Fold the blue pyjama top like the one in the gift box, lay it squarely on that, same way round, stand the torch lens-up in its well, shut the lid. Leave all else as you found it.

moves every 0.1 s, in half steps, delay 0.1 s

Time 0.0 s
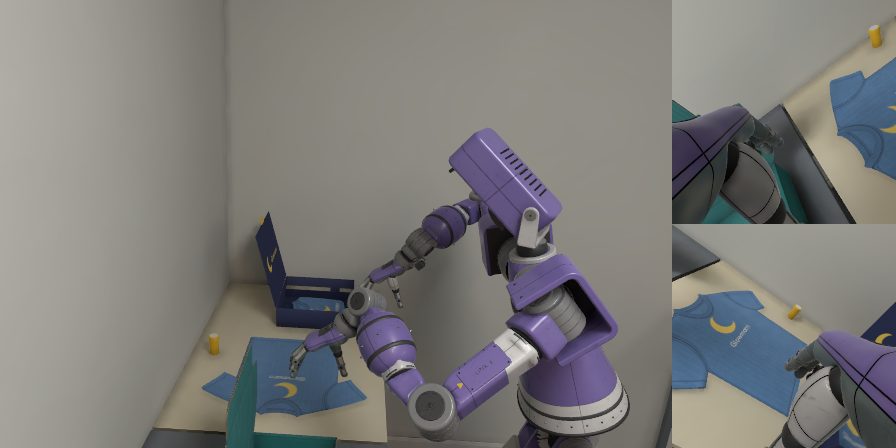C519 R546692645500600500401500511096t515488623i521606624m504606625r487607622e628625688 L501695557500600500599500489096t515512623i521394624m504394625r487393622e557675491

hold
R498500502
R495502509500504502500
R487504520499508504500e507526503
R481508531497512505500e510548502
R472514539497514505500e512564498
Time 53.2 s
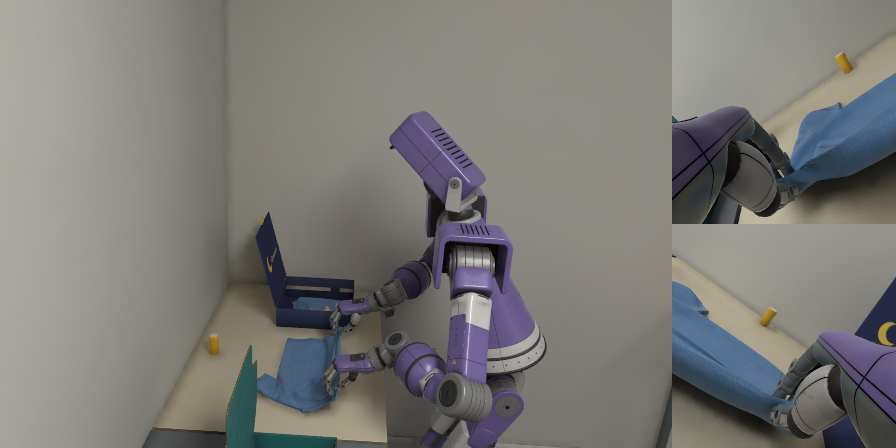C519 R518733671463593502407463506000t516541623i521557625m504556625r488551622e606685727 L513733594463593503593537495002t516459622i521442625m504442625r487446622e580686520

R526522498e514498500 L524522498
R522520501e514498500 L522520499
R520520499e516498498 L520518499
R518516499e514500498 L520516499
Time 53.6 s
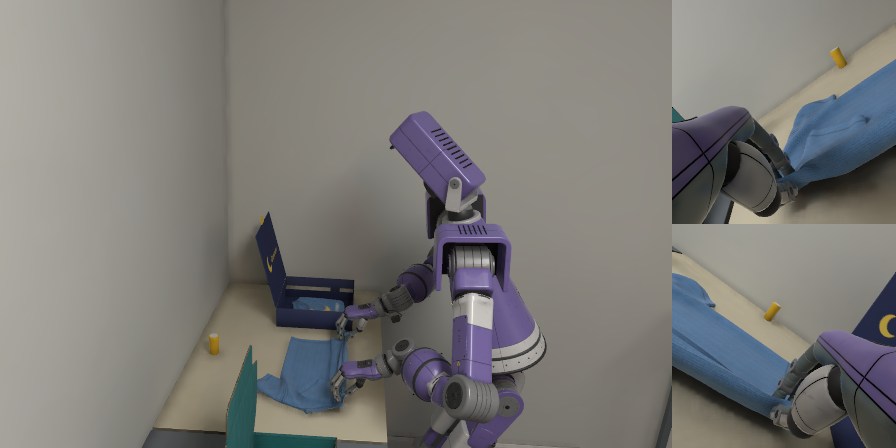C519 R523737671463593502407463506000t516541623i521557625m504556625r488551622e609685727 L518737593463593502593537495002t516459622i521442625m504442625r487446622e584687520

R516514500e512500498 L516514500
R512512500e508500499 L514512500
R510508500 L510508500
hold
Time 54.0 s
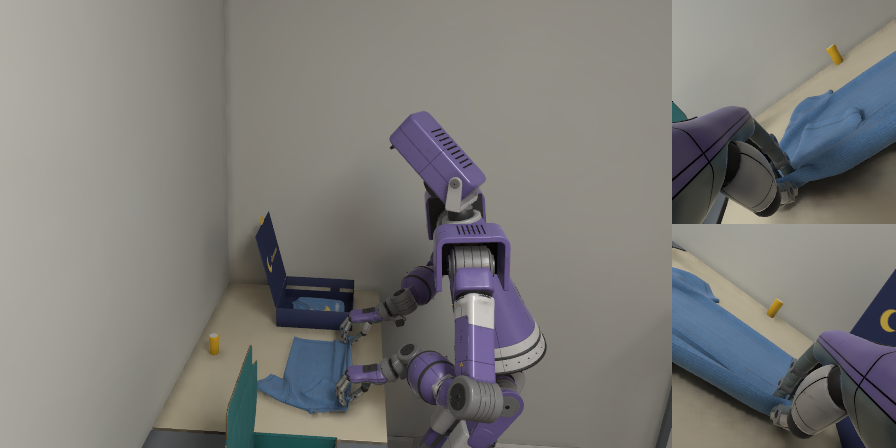C519 R526740671463593502407463506000t516541623i521557625m504556625r488551622e612685726 L522740593463593503593537495002t516459622i521442625m504442625r487446622e587687520

hold
hold
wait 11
R502500500t501510496 L502500500
R504500499t500507497i499494498m500498499r500502500 L504500499
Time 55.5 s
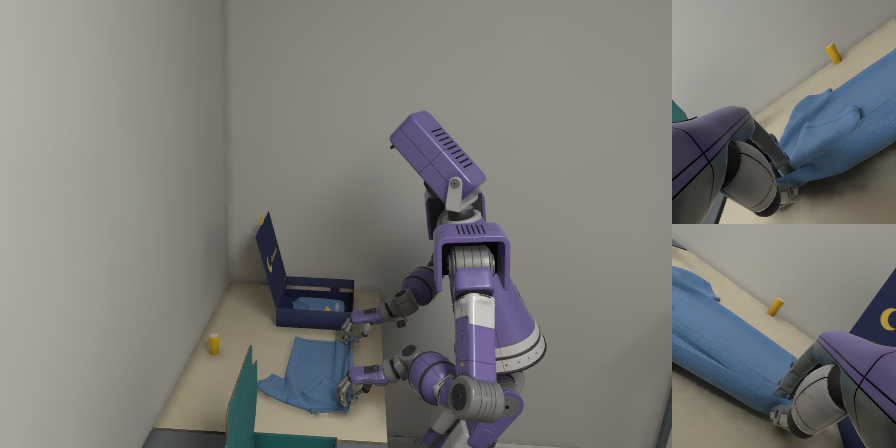C519 R527741670463593502407463506000t516541623i521557625m504556625r488551622e612685726 L522741593463593502593537495002t516459622i521442625m504442625r487446622e587687520

R506500499t500499500i500500499m500502500r500507500 L506500499t500495498i500505498m500502499r500499500
R508498501t499494501i500503500m500504500r500508500 L508498499t499503501i500500499m500499500r500494500
R508498501t499488501i500508500m500509500r500511500 L510498498t499511502i500494501m500494501r500491500
R510498500t499492502i500505501m500504501r500504500 L510498500t499509502i500496501m500496501r500493500
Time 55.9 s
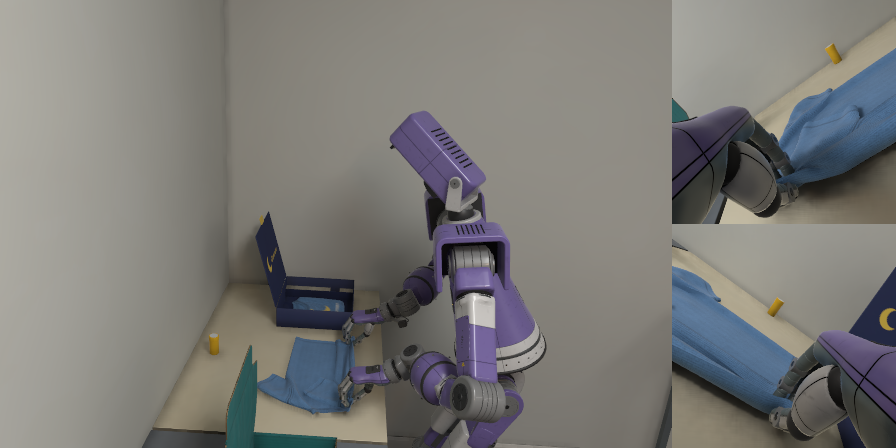C519 R528740670463593502407463506011t515535624i521560625m504560625r488560622e613684727 L524740593463593502593537495009t515464624i521440625m504440625r487441622e588687520

R510498498t500492501i500507501m500506501r500507500 L508498501t500513501i500491501m500492501r500491500
R508498499t500497500i500502500m500502500r500503500 L508496501t500503500i500498500m500499500r500497500
R506496499t501493500i500507500m500507500r500508500 L508496499t500506500i500494500m500494500r500494500
R506494499t500500499i500500499m500501500r500501500 L506496499t500500499i500499500m500499500r500499500
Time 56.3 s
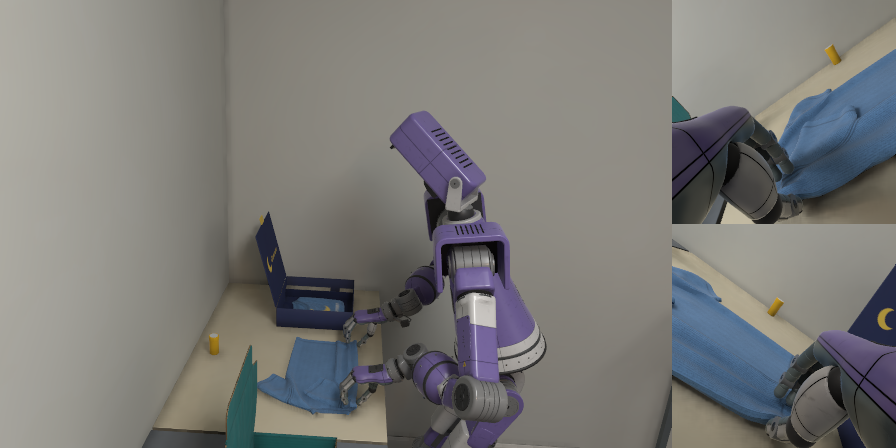C519 R530740670463593502407463506024t515527625i521566625m504566625r488567622e614684727 L526740593463593503593537495024t515473624i521434626m504434626r487434622e589686520

R506492499t500495500i500505500m500505500r500505500 L506494499t500506500i500494500m500493500r500493500
R504490501t500499500i500501500m500501500r500501500 L504490499500500498500t500501500i500499500m500499500r500498500
R504484501499500496500t500494500i500506500m500506500r500506500 L504482499499500496500t500506501i500495500m500495500r500494500
R502478500499500494500t500498500i500502500m500502500r500502500 L502478500499500496500t500502500i500498500m500499500r500499500
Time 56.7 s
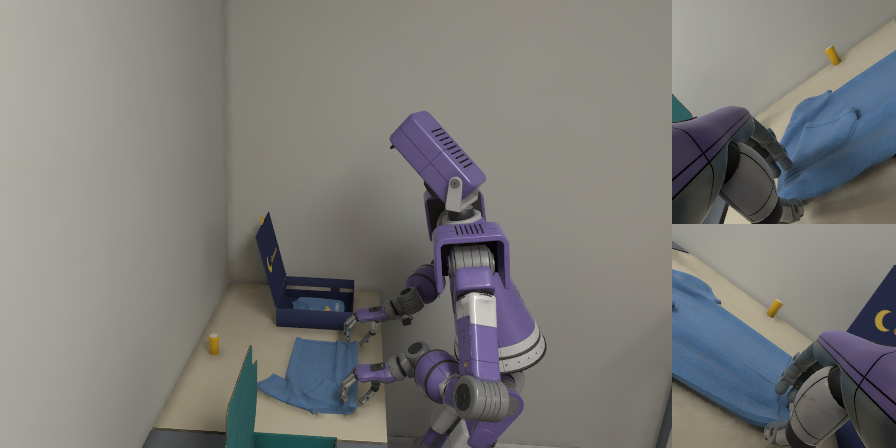C519 R531738670463593502407463506031t515524625i521569625m504570625r488570622e615683727 L527738593464593502593536495031t515476624i521430626m504430626r487429622e589686519

R502474500499500494500t500495500i500505500m500505500r500505500 L502474502499500494500t500505500i500495500m500495500r500496500
R502472500501500494500t500498500i500502500m500502500r500502500 L500472500499500492500t500501500i500499500m500499500r500499500
R500470500501500492500t500496500i500504500m500504500r500504500 L500470500499500492500t500504500i500496500m500496500r500496500
R498470500499500492500 L500470500499500494500
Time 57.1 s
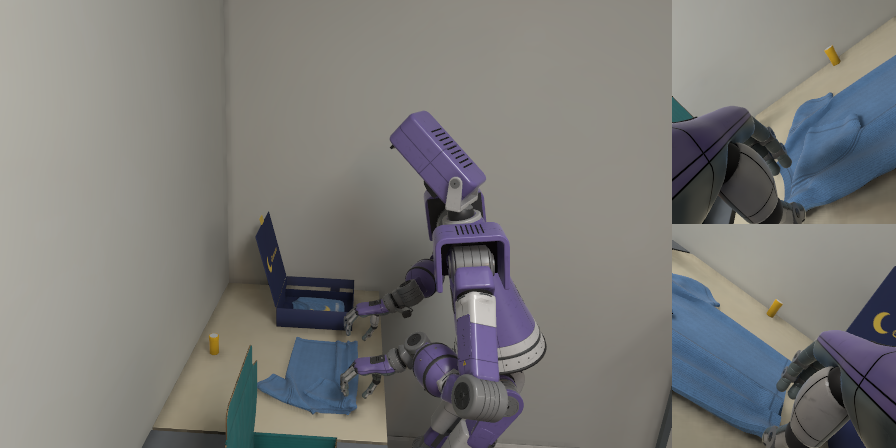C519 R532732670469595502405469506040t515520624i521574625m504575625r488575622e613681730 L527732593469595502595531495040t515481625i521426626m504426626r487425622e587684518

R496470501499500492500 L496470501499500494500r500498500e481494495
R490470500501500494500 L490468500501500492500
R482466501501500492500 L482468501501500492500
R478468501499500492500 L480474503499500494500
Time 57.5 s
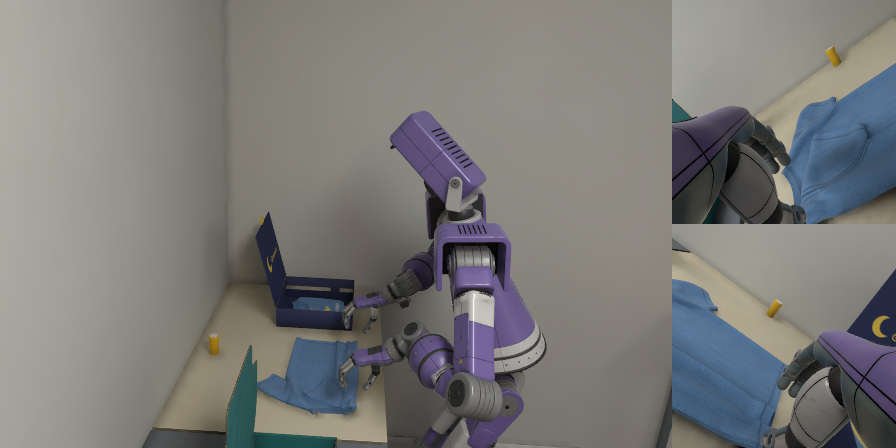C519 R530726670473596502404473506044t515518624i521576625m504577625r488577622e610680731 L526726593473596502596527494045t515483625i521423626m504424626r487423622e584683517

R484478500 L486484502
hold
hold
R500498500
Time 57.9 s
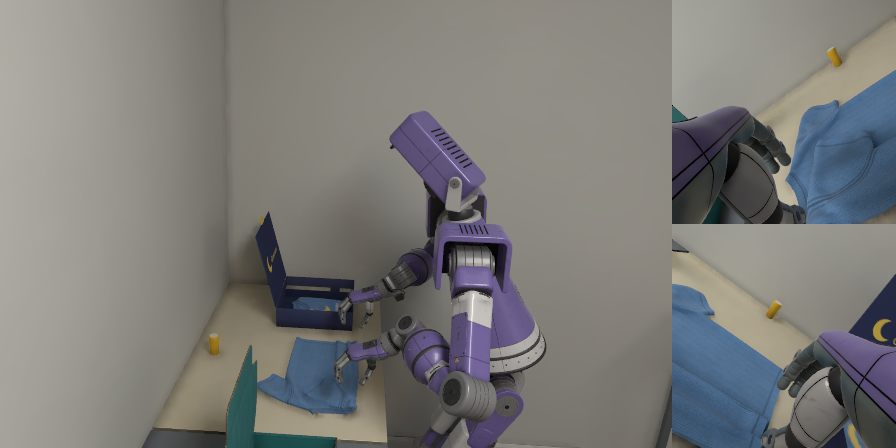C519 R528723670476597501403476506044t515518624i521576625m504577625r488577622e606680731 L524723593475597501597525494045t515483625i521423626m504424626r487423622e581684518

Ri500499500m500499500r500499500 L498500500
R492500501500500498500e486498502 L488500504500500498500
R484500502499500496500t500502500i499500500r500498500 L477498508499500496500t500499500i500501500
R474500504499500496500t500501500i500499500m500499500r500499500 L466498513501502494500
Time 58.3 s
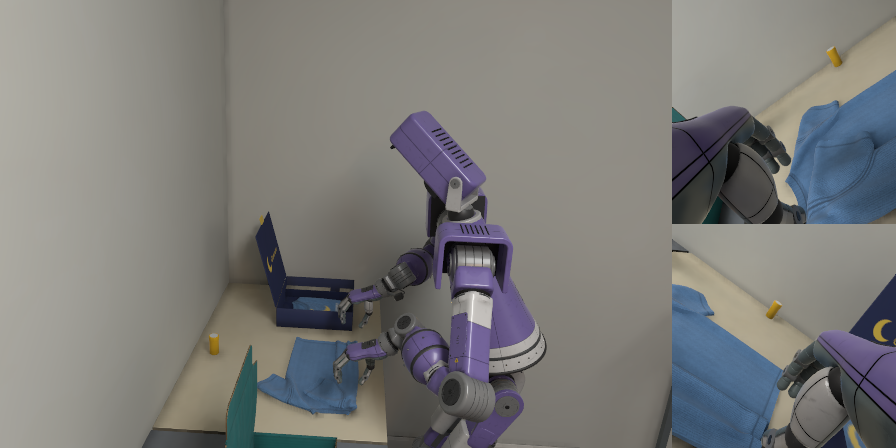C519 R526722671477597501403477506043t515518624i521576625m504576625r488576622e604680732 L521723594476597501597524494044t515483624i521423626m504424626r487423622e579685519

R470500503501502494500t500502500i500498500m500498500r500498500 L460496516501502494500
R464502504501502494500t501504500i500497500r500499500 L452496517499502494500
R460500502499500494500t500502500i500498500m500498500r500498500 L446498520499502492500m500501500r500501500
R456500505499500492500t500504500i500498500r500499500 L441498521501502492500e450510530
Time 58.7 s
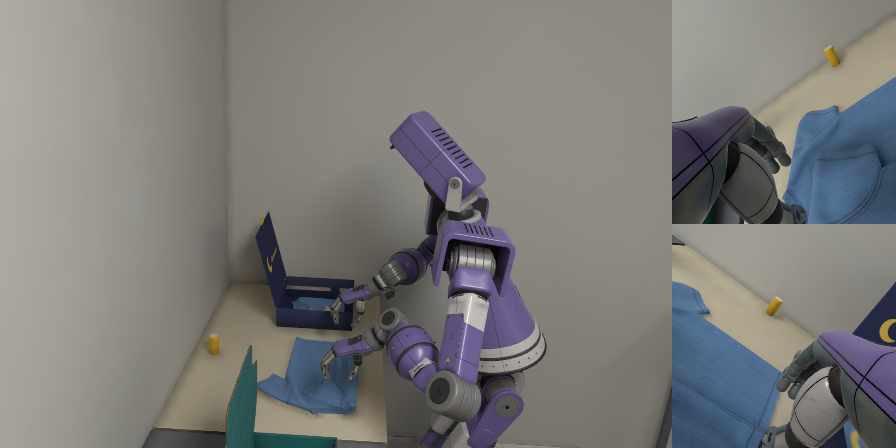C519 R519723671481598502402481507038t515521624i521573625m504574625r488574622e599682730 L512723597481598501598519493043t515482624i521424626m504424626r487423622e572688524

R454500505499502492500t500500499i501500500r500499500 L439496522501502492500e448508530
R454502505499502492500t500500499i500499500m500499500r500499500 L439496522499502492500e449506534
R454502505499502492500t500499500r500498500 L439496524499502492500e451506536
R454500505499502494500t500505500i499497500m500499500 L441496523501500494500e455502535
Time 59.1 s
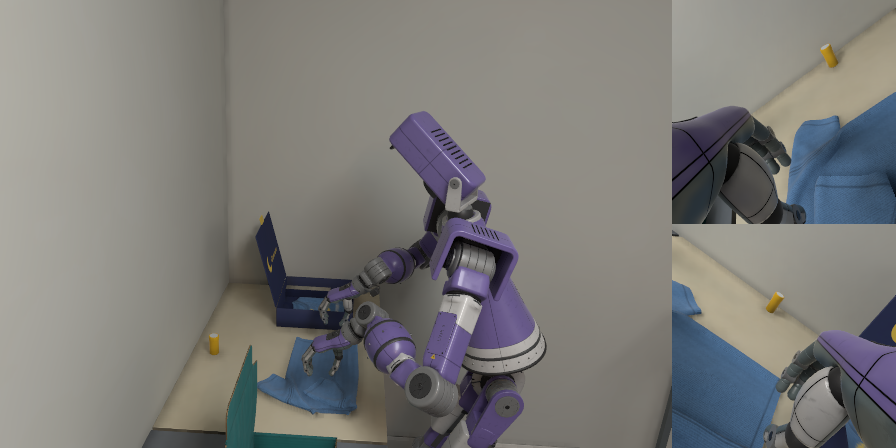C519 R511723672487599501401486508036t515522624i521572625m504573625r488573622e593684728 L501722602487599501599513492043t515482624i521424626m504424626r487424622e564689529

R456502505501502494500t500500501i500499500 L445500521501500494500
R456502505501500494500t500503500i500498500m500498500 L443502521501502494500
R454506505499500494500t500499500i500501500m500499500 L443506521499502494500
R452510505499502494500 L443510521499502494500
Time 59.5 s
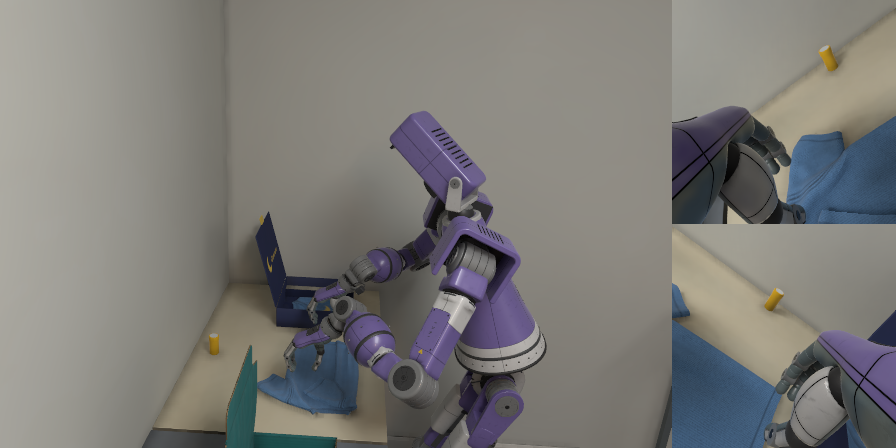C519 R502724673491600501401491508032t515524624i521570625m504571625r488572622e585685725 L489723606492600501599508491043t515482624i521424626m504424626r487424622e555689537

R450516504499502494500i500501500 L441514521499502494500
R450520504499502494500 L439518522499502494500
R450522506499502494500 L441522521499500494500
R454522505499502494500i500499500 L446524520501500494500
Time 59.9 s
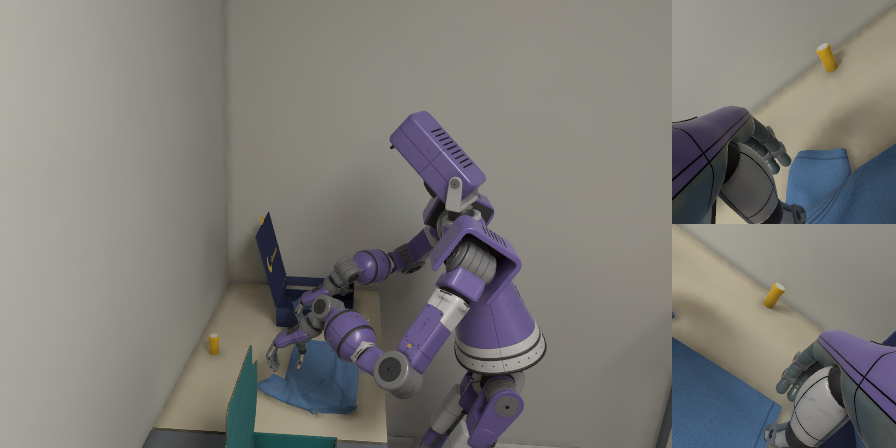C519 R491728674497600500401497510033t515523624i521571625m504571625r488572622e575686720 L475727611498600500599502490043t515482624i521424626m504424626r487424622e545689548

R462524504499500494500 L456524517
R472524502 L466524513500502498500
R480522501 L477524510
R488522502e493500495 L485522506500500500500
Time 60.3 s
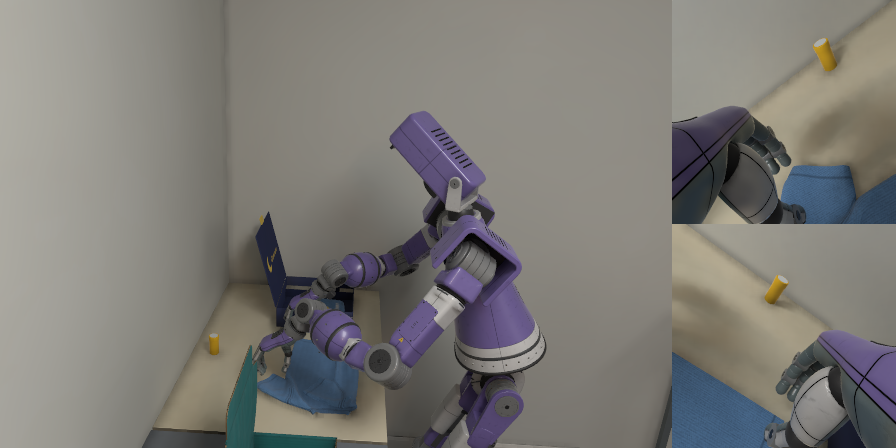C519 R485732675500600500401500510033t515523624i521570625m504571625r488572622e571687717 L468731614500600500599500489043t515482624i521424626m504424626r487424622e542688553

R494522501 L492524501
R498524502 L496526501
R500526500 L498528500
R500526500 L496526501e498502502
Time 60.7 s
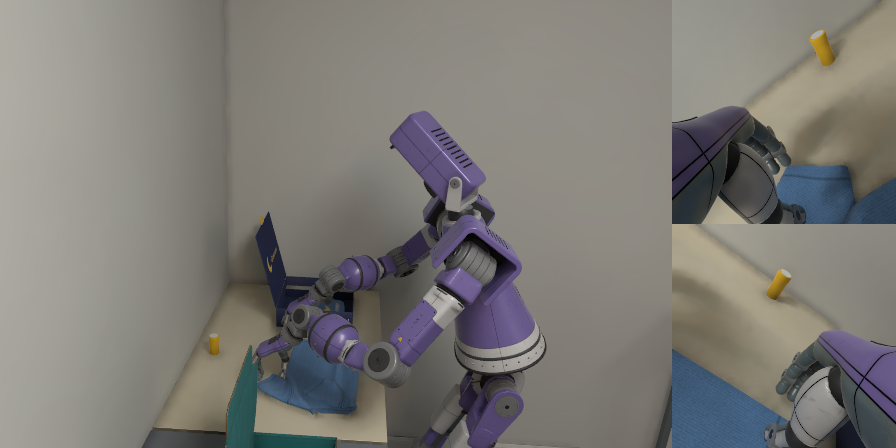C519 R484738675500600500401500510033t515523624i521570625m504571625r488572622e571688715 L467737615500600500599500489043t515482624i521424626m504424626r487424622e542689556

R498524500 L496526501
R500522500 L496524501
R500520500 L498524500
R500518500 L500520500
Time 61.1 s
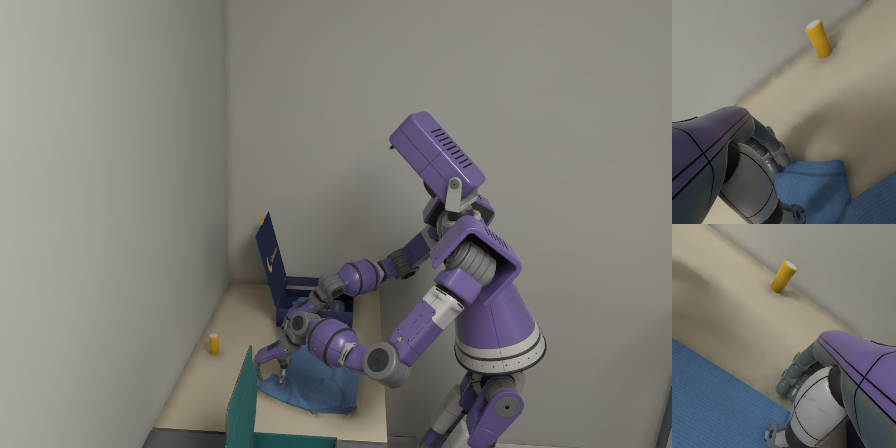C519 R483742675500600500401500510033t515523624i521570625m504571625r488572622e571689714 L466742615500600500599500489043t515482624i521424626m504424626r487424622e542690556

R500514500 L500514500
L500508502
R500504500 L500504500
hold
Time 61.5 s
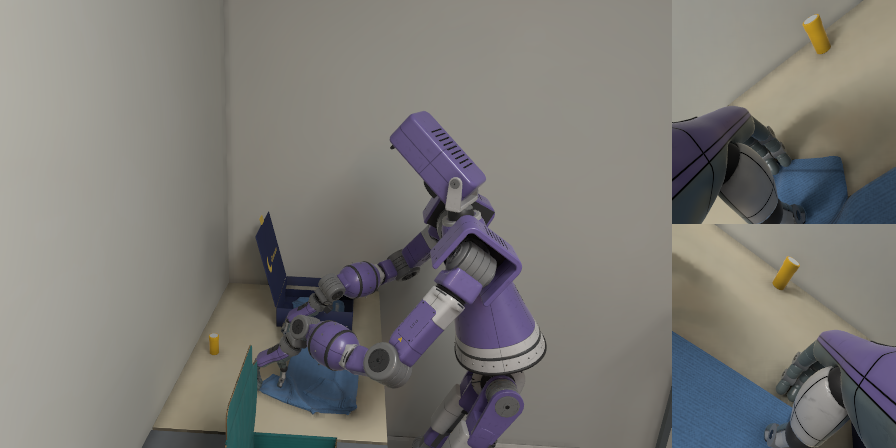C519 R483744675500600500401500510033t515523624i521570625m504571625r488572622e572690714 L466744615500600500599500489043t515482624i521424626m504425625r487424622e542690557

hold
Rr500496500 L502504500t500497500i500502500m500501500r500505500
R502504500t501505500i500497500m500498500r500494500 L504504499t501492499i500505499m500503499r500507500
R504504499t500501500i500498500r500498500 L506504499t501487498i500508499m500504499
R506504499t500504500i500495500m500495500r500497500 L508504499t501486497i500509498m500505499r500504500
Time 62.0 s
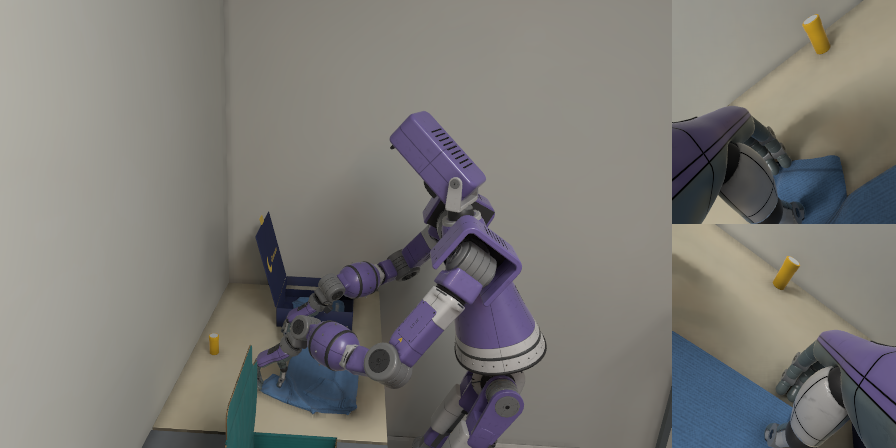C519 R484744675500600500401500510030t515524624i521568625m504569625r488567622e572690714 L466744615500600500599500489032t515475624i521429625m504427625r487430622e542691557

R506504499t500504500 L510502498t501489498i500507499m500505500r500503500
R506504501i500496500m500495500r500496500 L510502498t500493499i500506499m500505500r500504500
R506504501t501503500r500498500 L508502499t500495499i500504500m500504500r500504500
Rt501503500i500497500m500496500r500497500 L508502499t500496499i500504500m500504500r500504500
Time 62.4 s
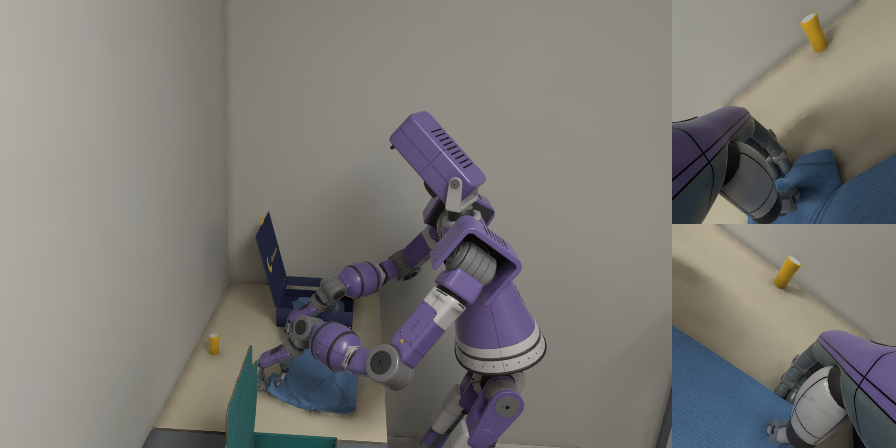C519 R485744675500600500400500510021t514529624i521564625m504564625r488564622e573690714 L468744615500600500599500489014t516464622i521437624m504433624r487435622e544691556

R504504499t501503501 L506502499t500496499i500504500m500504500r500504500
R504504499 L504502499t500496499i499504499
Rt501504499i500497499m500498499r500494500 L502502500i499504499m500503500r500503500
Rt501510497i500493498m500496499r500493500 Lt500497500m500503500r500503500
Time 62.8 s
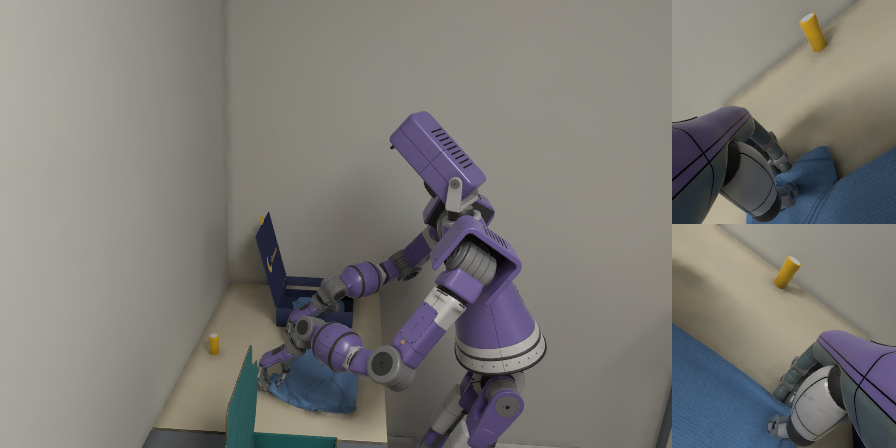C519 R485744675500600500401500510016t514531625i521562625m504561625r488562622e573690714 L469744615500600500599500489007t516460621i521440624m504437624r487438622e544691555

Rt502512496i500492498m500495499 Lt500497500i500503500
Rt501511497 Lm500502500r500502500
Rt501505498r500498500 Lt500496499i500504499m500502500r500502500
Rt500502500 Li500504499m500502500r500502500
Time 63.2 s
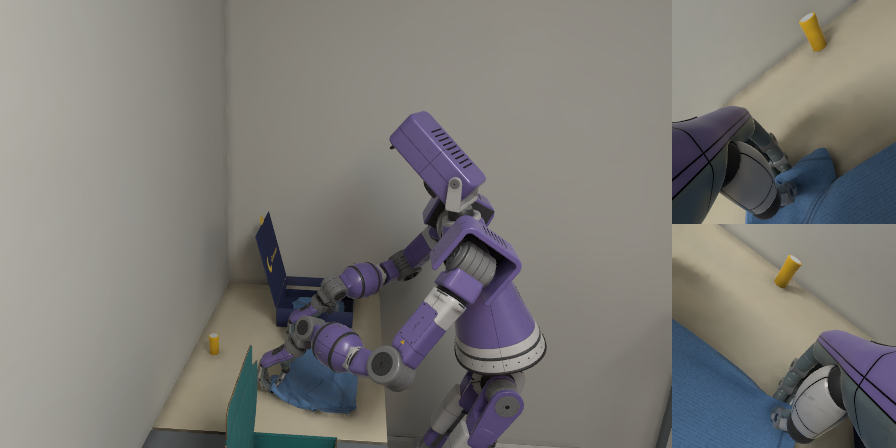C519 R485744675500600500401500510002t516540622i521555624m504557624r488555622e573690714 L469744615500600500599500489002t516459621i520442624m504440624r487442622e544691555

Rt500500501i500499500 Lm500502500r500502500
Rt500498501i500500501r500499500 Lt500498499
Rr500499500 Lt500499500i500502500r500501500
Rt500501500i500498500m500499500r500498500 Lt500497499i500503499r500501500
Rt500506498i500495498m500497499 Lt501495499i500504499m500502500
Rt501508497i500494498 Lt501494499i500505499r500501500
Rt501508497m500497499
Lt500493498m500502500r500502500
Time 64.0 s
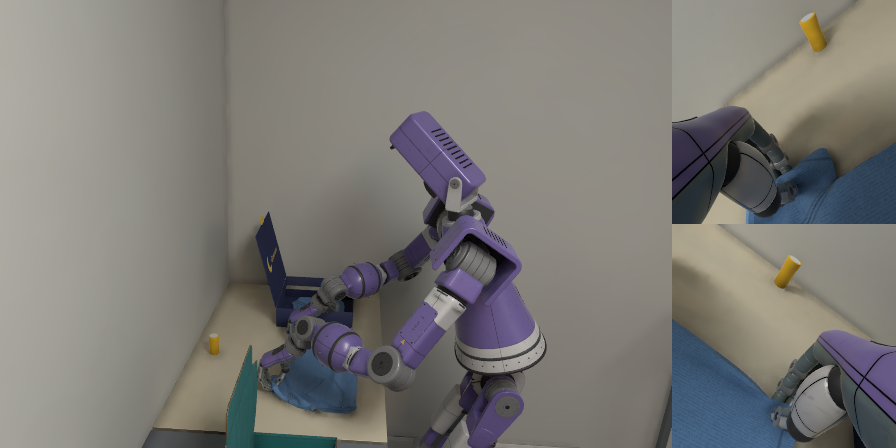C519 R485744675500600500401500510000t516540622i521554625m504555624r488552622e573690714 L469744615500600500599500489001t516459622i521443625m504443624r487445622e544691555

Li500506498m500503499
Rr500499500 Lt500492497r500502500
Ri499494498 Li500507498m500503499
hold
Rt501508498m500497500 L502500500
R502496502 L504494499500500502500r500501500
R504492501500500502500t501509497m500497499 L506484499
R504486499501500506500t501509497i500493498m500497499r500499500 L508476499501500504500
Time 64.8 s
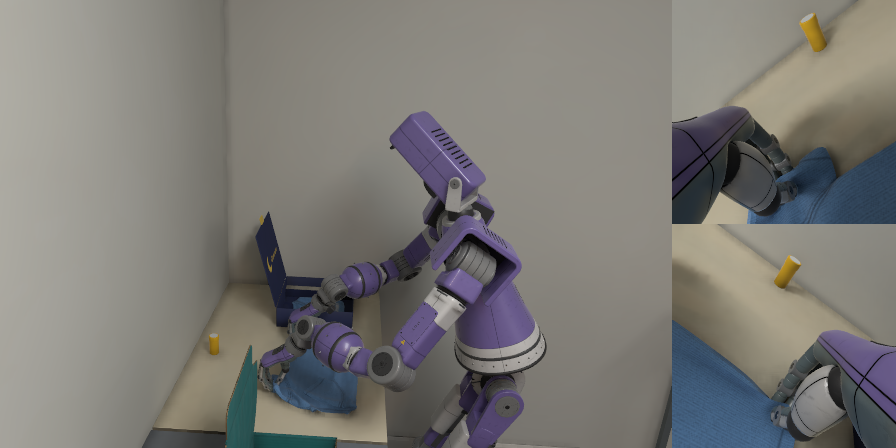C519 R486743675500600500401500510000t516541623i521555625m504554625r488551622e574690715 L470743614499600500599501489000t516459622i521444625m504444624r487447622e545691554

R506482499501500508500 L510470500501500506500
R508480499501500508500r500499500 L514470500501500508500
R508482499501500508500t501510497i499492497m500497499r500499500 L516468498502500510500
R508484499501500508500 L518472497501500508500
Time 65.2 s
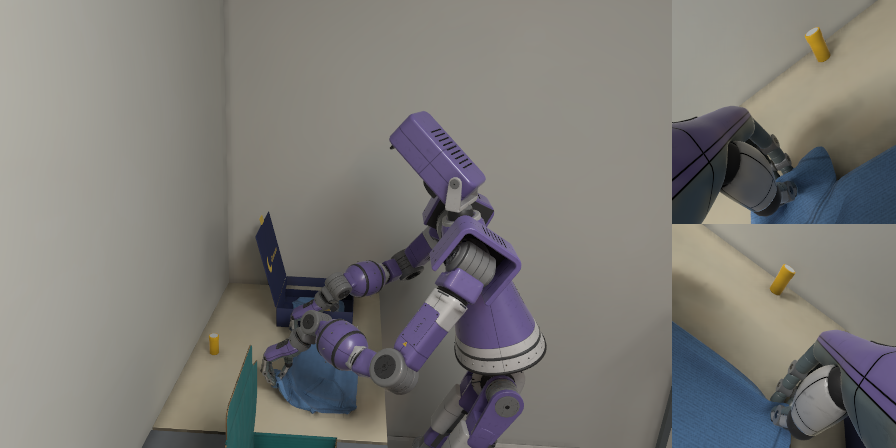C519 R487740675494600501401494510000t516541623i522554625m504553625r488550622e576690716 L472737614495600501599505489000t516459622i522444625m504444624r487448622e547692551

R510486500501500508500r500499500 L518476499499500508500
R512488500502502510500r500499500 L522478499500500510500
R516490498500500510500i499491497m500497499 L528480498502500510500e517500477
R520492497500500512500t501510496 L534482497502500510500
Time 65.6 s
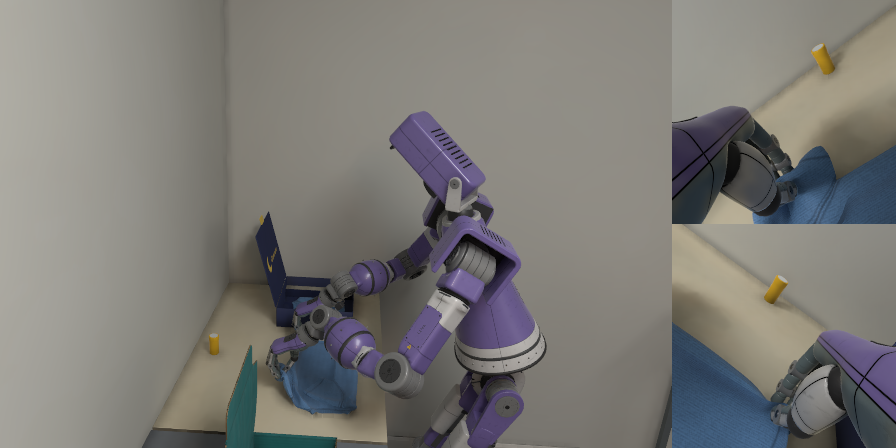C519 R488737675489599502401489511000t516541623i521555625m504552625r488549622e579690717 L475732614489599501599512489000t516459622i522444625m504444624r487448622e549692549

R520492499502500512500r500499500 L536484496502500512500
R522494499502500512500t501511496 L538488496502500512500
R520492497502500510500e522498511 L534488495500500510500
R518496497501500508500 L530490497499500508500
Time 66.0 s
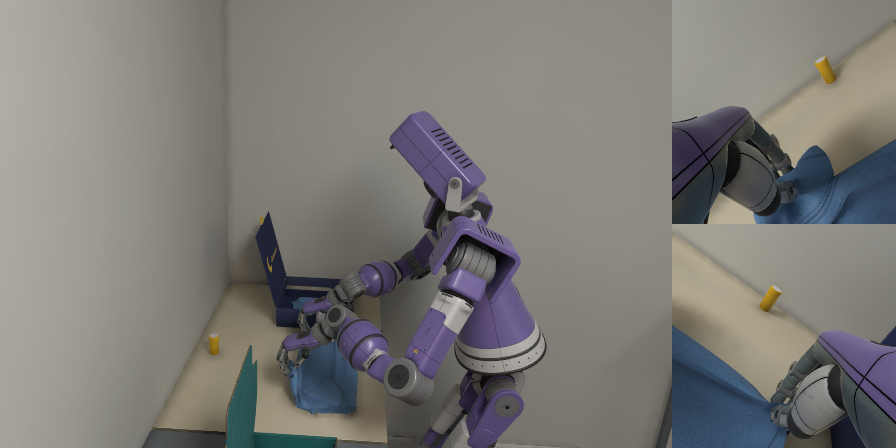C519 R492735674480598502403480510000t516541623i521554626m504552625r488548622e585691719 L482729613480598503597520490000t516459622i522444625m504444624r487448622e554693544

R512496498501500506500 L522494499501500506500
Rm501497499 L512498500
R502500500500500502500
L500500500
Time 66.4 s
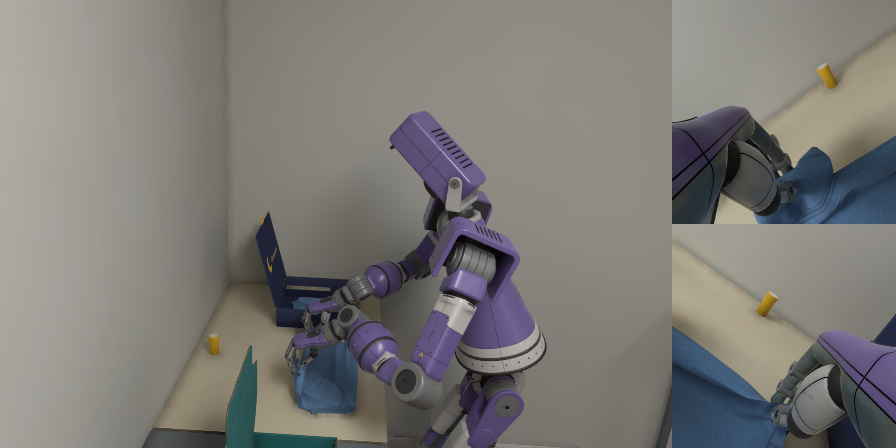C519 R495734674476597503404476510000t516541623i521554626m504552625r488548622e588690720 L487727613476597503596524490000t516459622i522444625m504444624r487448622e558694542

hold
Ri499491497
R504502499500500502500 L506502499500500502500
R508502499501500504500 L514504498501500504500
R514504500501500506500 L524506498499500508500
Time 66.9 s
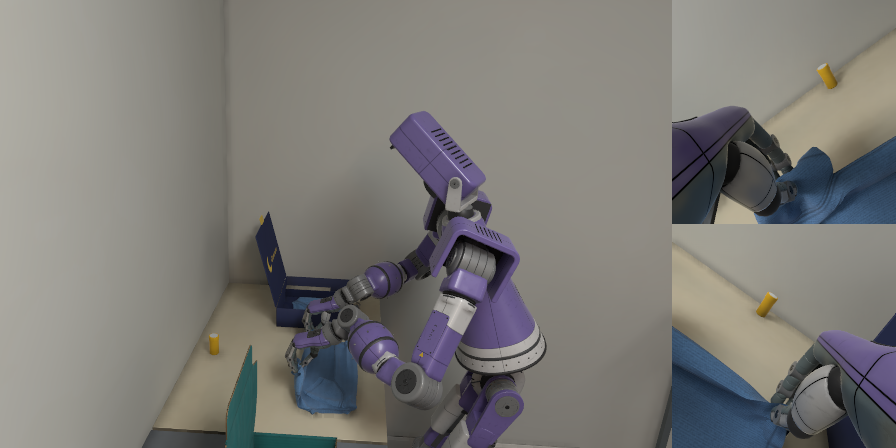C519 R495735674475597503404474510000t516540623i521554626m504552625r488548622e589691720 L488727613475597503596525490000t516459622i522444625m504444624r487448622e559694541

R516504500501500508500t501512496 L530506497499500508500
R518504499502500510500 L532508497502500510500
R518506497500500510500i500491496m500497498r500499500 L534510495502500510500
R518506497500500510500i500490496 L532510497502500510500
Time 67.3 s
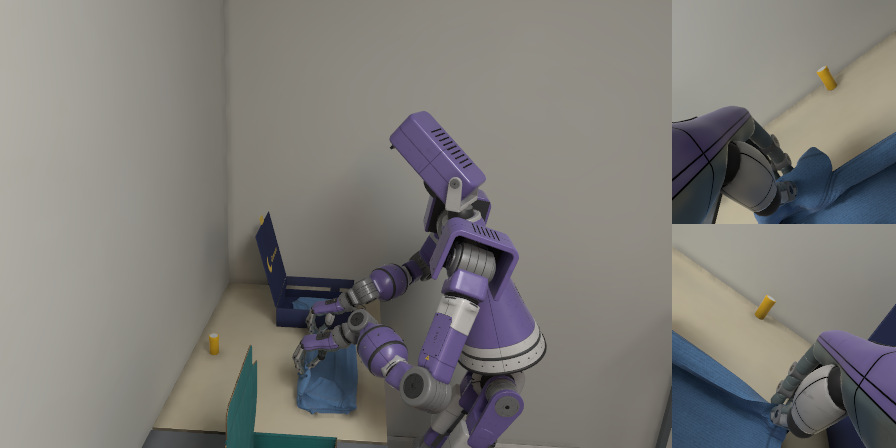C519 R498735674469595504406469510000t516541624i521554626m504552625r488548622e594691720 L493729612469595504594531490000t516459622i522443625m504444624r487448622e565696539

R518506497501500508500m500496498 L530510497501500508500e524502488
R516506500501500508500 L526512498501500508500e521500489
R514508500501500508500 L522514497499500508500
R514510498501500508500 L520516497499500506500
